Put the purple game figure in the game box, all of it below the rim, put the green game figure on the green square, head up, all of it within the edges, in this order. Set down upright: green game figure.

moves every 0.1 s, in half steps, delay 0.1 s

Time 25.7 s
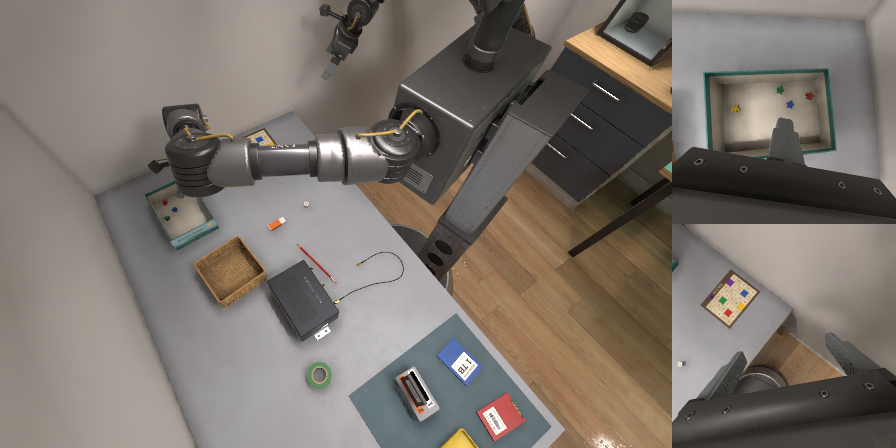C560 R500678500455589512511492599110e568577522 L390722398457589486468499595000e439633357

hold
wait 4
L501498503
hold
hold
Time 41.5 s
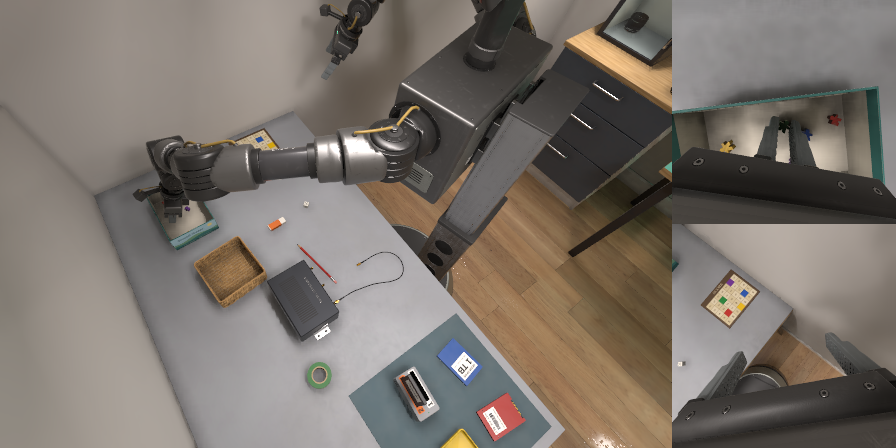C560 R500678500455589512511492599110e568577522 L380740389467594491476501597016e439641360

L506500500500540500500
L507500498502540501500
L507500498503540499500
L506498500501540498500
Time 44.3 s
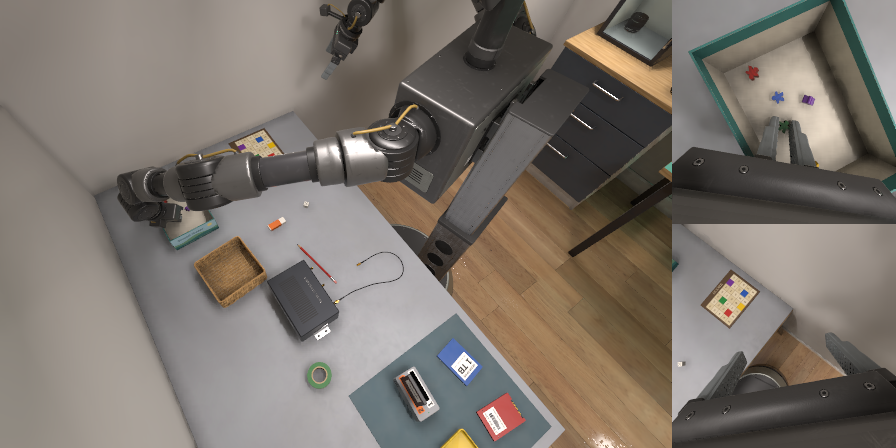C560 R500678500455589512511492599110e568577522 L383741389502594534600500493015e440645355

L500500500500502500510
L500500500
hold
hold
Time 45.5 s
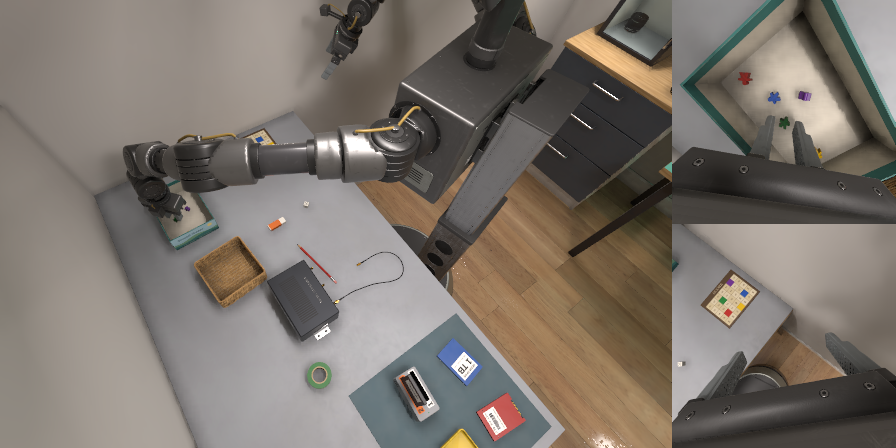C560 R500678500455589512511492599110e568577522 L383738389494600507596507474025e439639362

L500500500467516509500
L500498500467516507500e500508556
L500498500470516506500
L502500501473514505500
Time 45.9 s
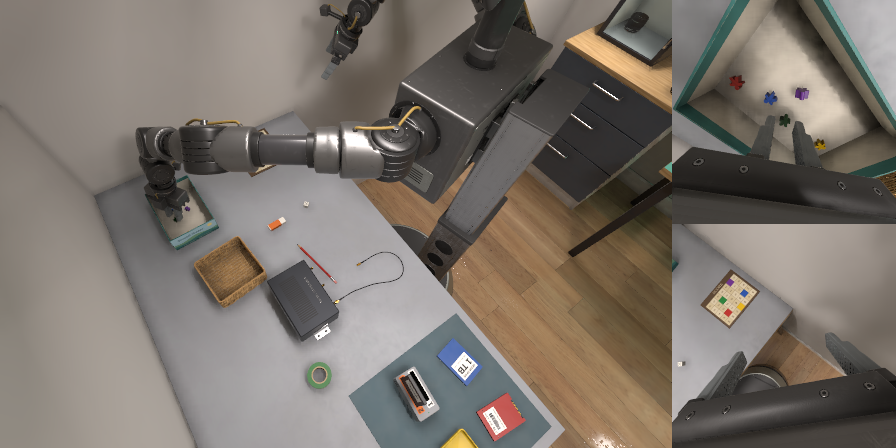C560 R500678500455589512511492599110e568577522 L383738389488598485592505461025e438639372

L500500500477510504500
L502502501482508502500
L500508500487506501500
L501516498
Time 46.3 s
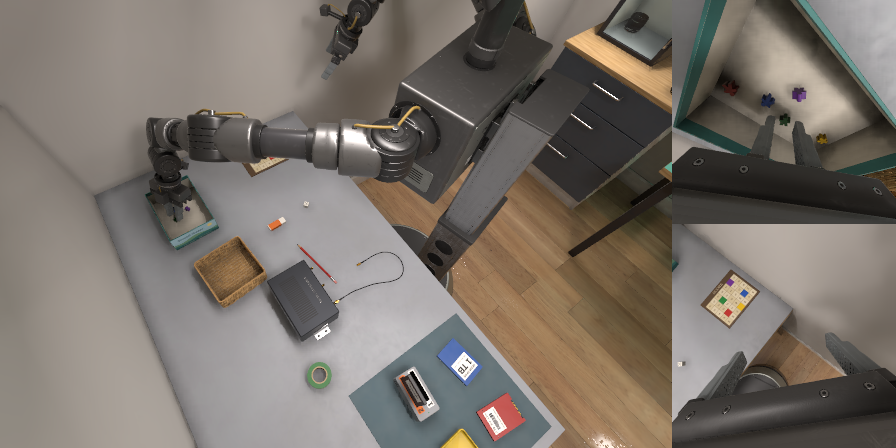C560 R500678500455589512511492599110e568577522 L383738389485595472589501454025e439641382

L501516498497502501500
hold
hold
hold
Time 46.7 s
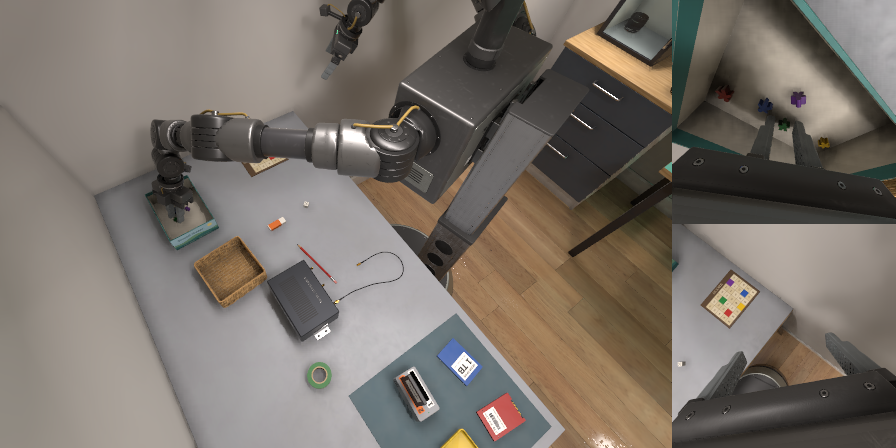C560 R500678499455589513511491599110e568577522 L383741389484594470588500453025e440643384

hold
hold
L500500500
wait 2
L501502503500498500500
L501504503501496498497
hold
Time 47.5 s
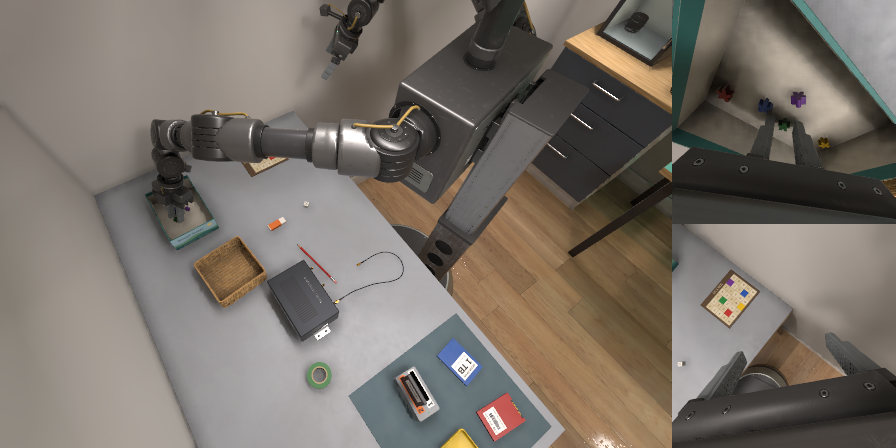C560 R500678499455589512511492599110e568577522 L383741389484594470589500454025e440643384

L500500500500498500500
L500498500500498500497
L500498500500500500500
L500500500500500500497
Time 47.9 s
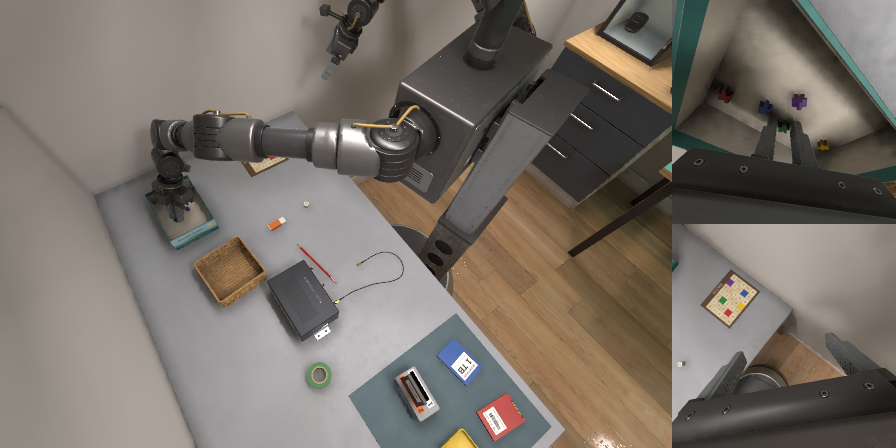C560 R500678500455589512511492599110e568577522 L383741389485594470589500455019e440644385

hold
L500500500500500500497
hold
hold
hold
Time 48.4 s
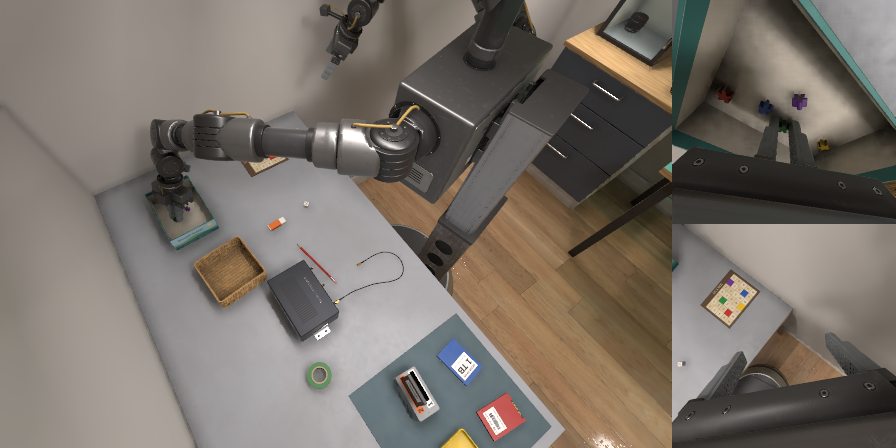C560 R500678499455589512511492599110e568577522 L383742389485594470589500455015e440645386

hold
L502472501
L502442501
L503414510502498505500
L510404519505494508500
L520406538511490515500
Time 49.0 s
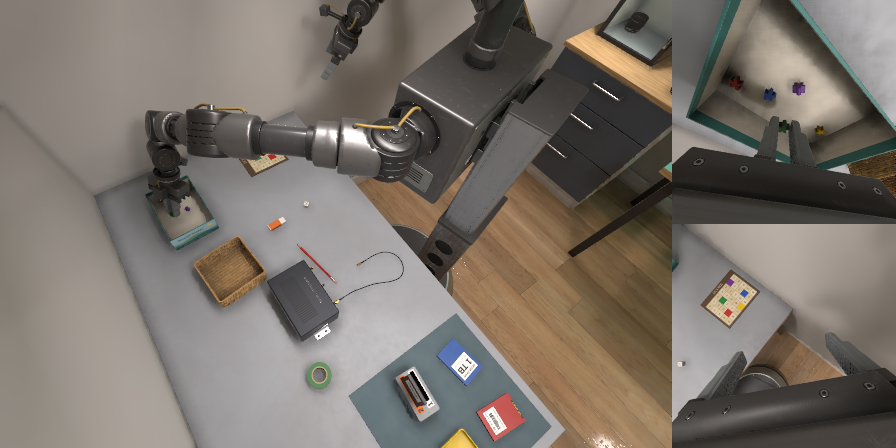C560 R499678500455589512511492599110e568577522 L383732390484594470590501455015e439636382

L527422553517486522500
L532450563522482526500
L531472565525482524500
L533490564528482523500
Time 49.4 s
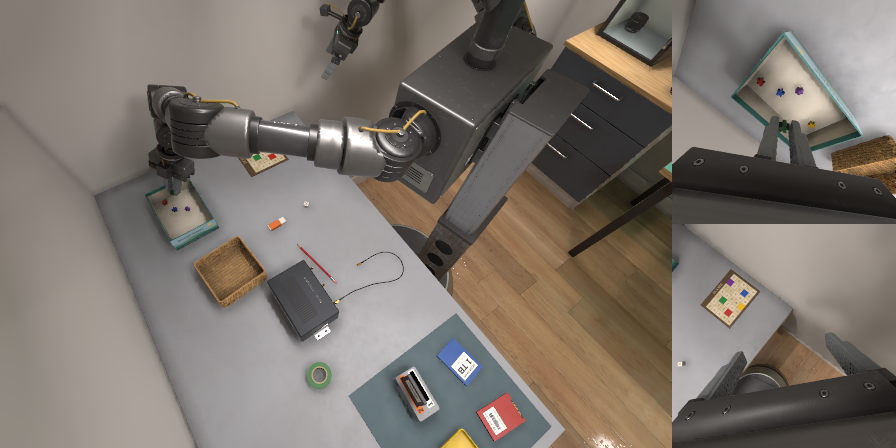C560 R500678499455589512511492599110e568577522 L388716400472594479592519465015e439623371

L533496564528482521500
L537500559529482520500
L539500562533484519500
L540500558535486515500
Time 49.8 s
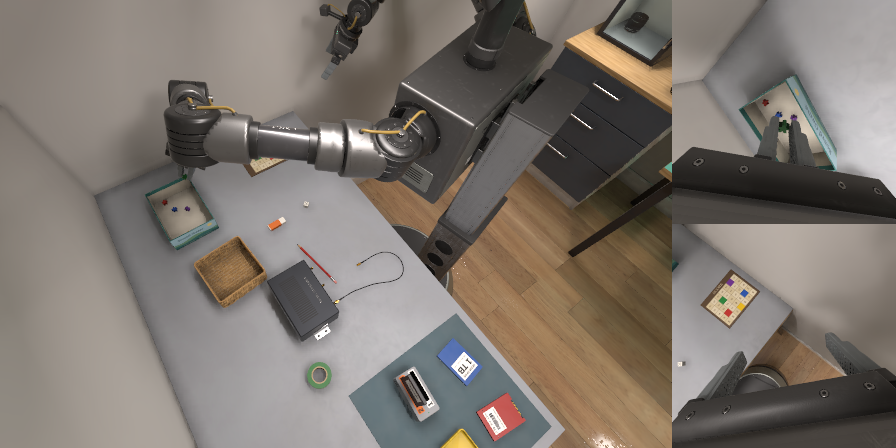C560 R500678499455589512511492599110e568577522 L395714413459591493590539483015e439623366

L541502556536486513500
L541502554536486512500
L541500554537486510500
L544500553538486506500
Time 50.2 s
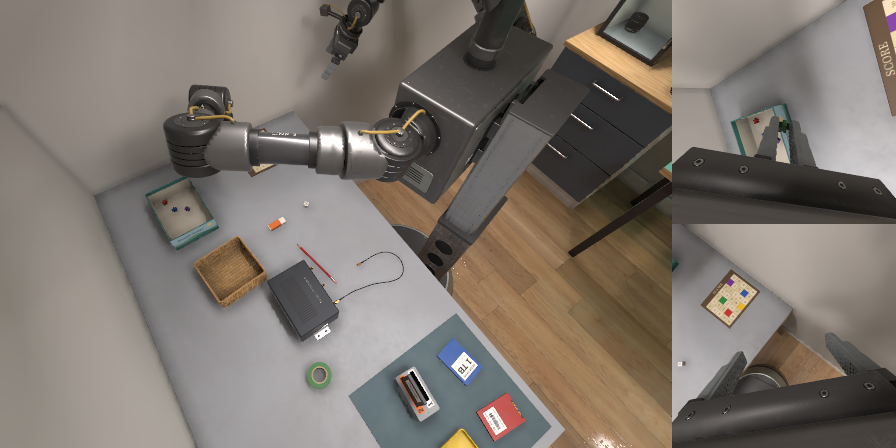C560 R500678499455589512511492599110e568577522 L403714425450586510586550503015e439626363

L545500551539488504500
L546502547540488502500
L544500547540490502500
L545500545539492500500
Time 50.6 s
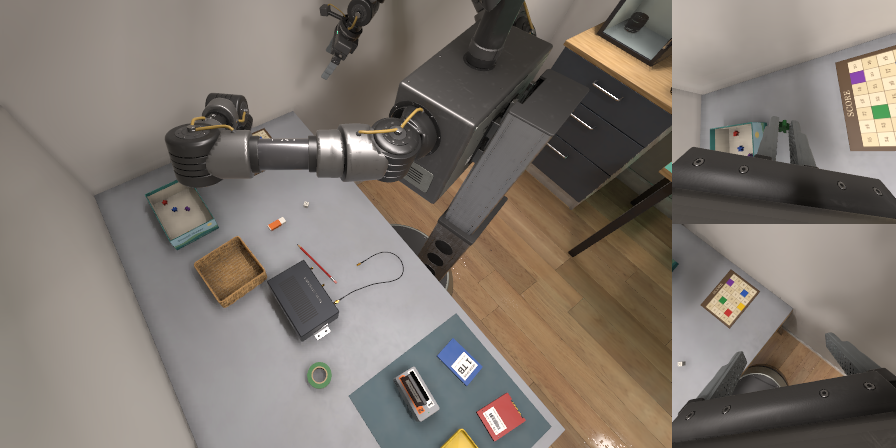C560 R500678500455589512511492599110e568577522 L412714435445579528583549525015e439631361

L546500543540492496500
L548502542541494494500
L548502542541494492500e504536474
L547502539540496492500
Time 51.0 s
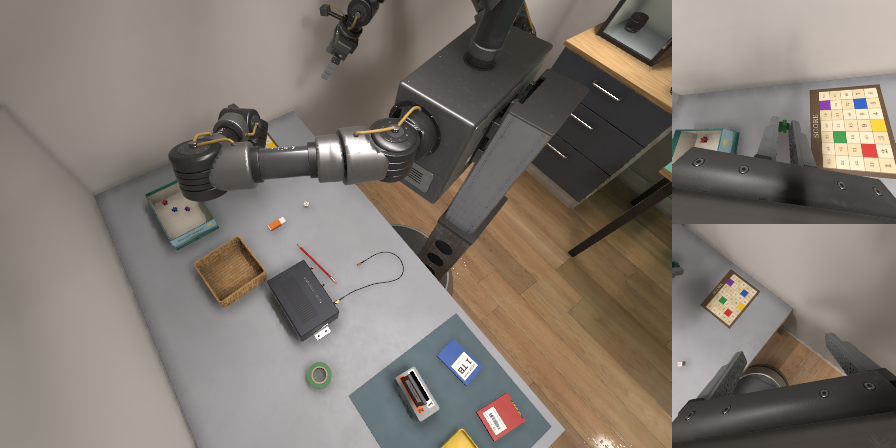C560 R500678500455589512511492599110e568577522 L422714444444569545582538543015e439638357

L548506537538496489500
L547512535537498486500
L544518532537500486500
L538524525532500489500
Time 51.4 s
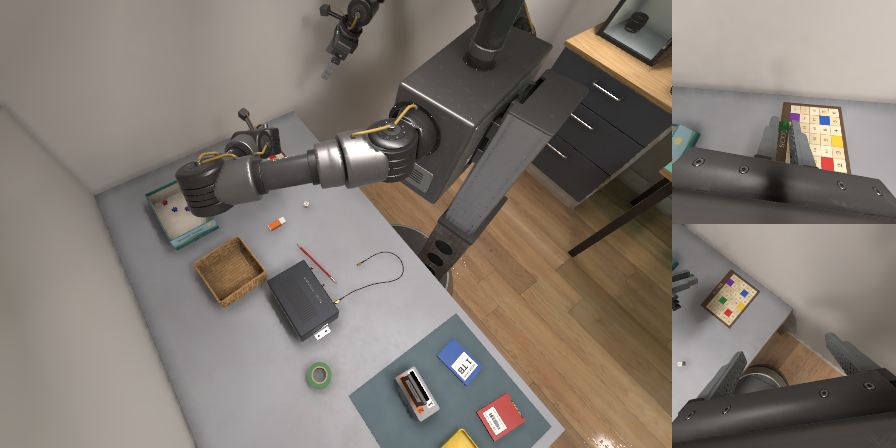C560 R500678500455589512511492599110e568577522 L431716452447560561582518554015e441647353

L529530520524500492500
L520542514517502496500
L514556509512502496500
L507558505
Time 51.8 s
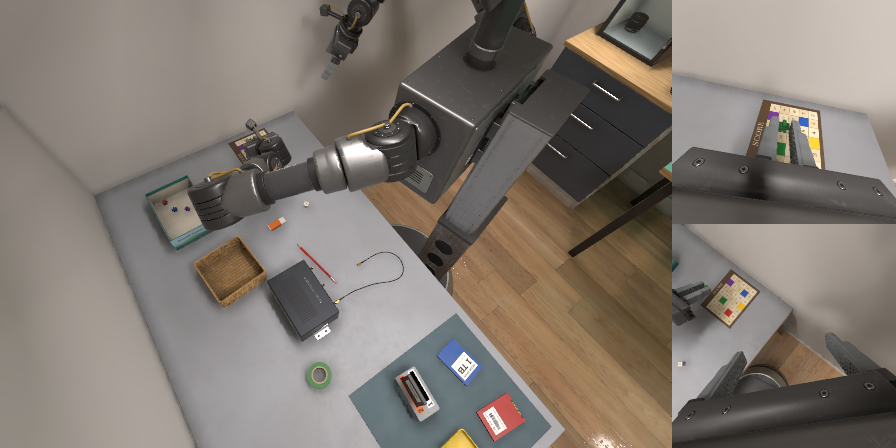C560 R500677499455589512511492599110e568577522 L438722456451552570583503556015e443659352

L504552501e508532518
L500542500
L500528500
L500516500
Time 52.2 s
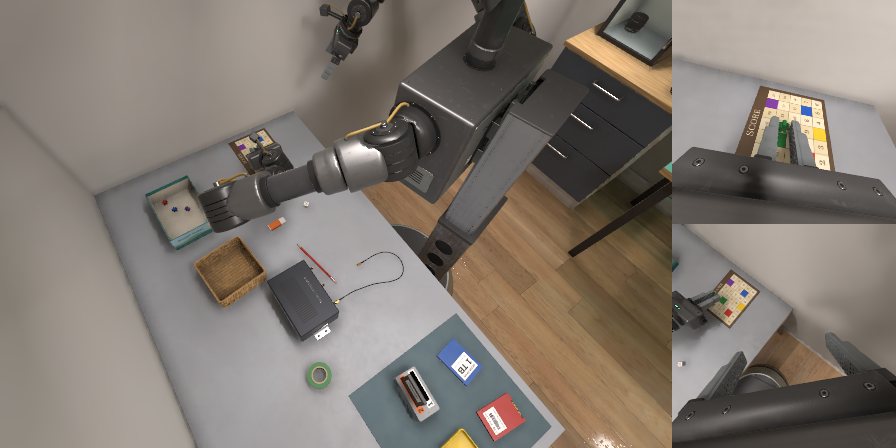C560 R500677499455589512511492599110e568577522 L439733457452550572583500556015e445666355

hold
hold
hold
hold
L501508498
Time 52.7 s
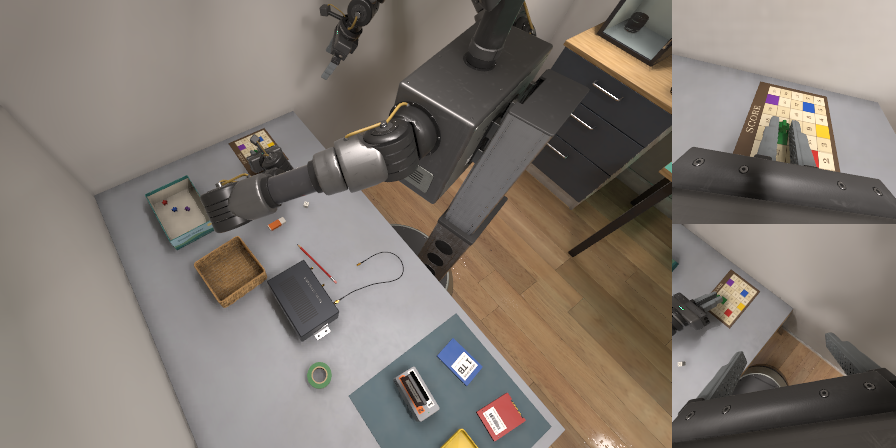C560 R500678499455589512511492599110e568577522 L438735457452550572583500556015e446668356

L501516498500498500500
L503520499
L503518499
L503514499
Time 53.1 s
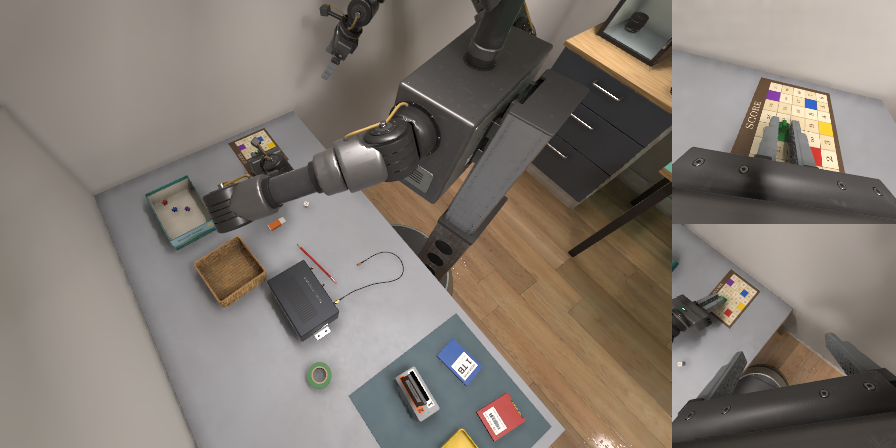C560 R500678499455589512511492599110e568577522 L439738456451550571583500556015e446669356

L500508500
L498504499
hold
hold
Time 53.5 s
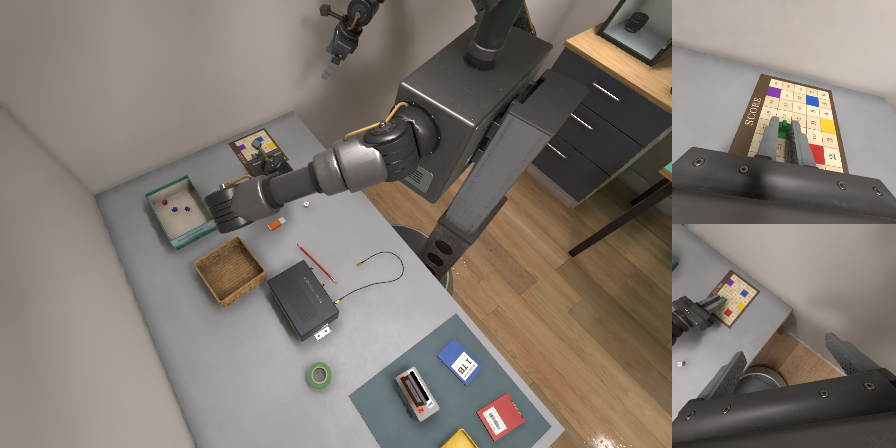C560 R500678500455589512511492599110e568577522 L439740456451550571583500556015e447671357

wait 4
L500500500500500500513
hold
hold
hold
L501496498
